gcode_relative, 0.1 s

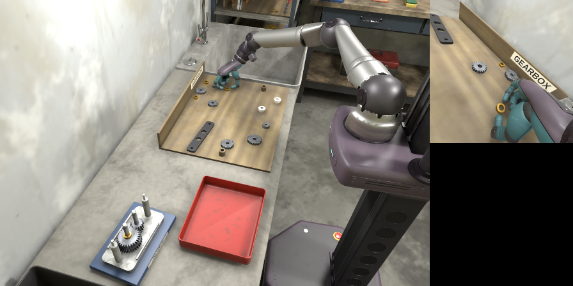R 535 -413 869, -6 17 -98, 95 32 0, 18, tips 17 24 106, 17 70 107, 6 43 74, -10 40 66, -22 39 59. Base. Camera 357 810 1697, 13 -72 -68, -98 -20 1

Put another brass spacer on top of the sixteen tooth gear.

G91 G1 X0.0 Y0.0 Z0.0 A0.0 B0.0 C0.0 S18.9
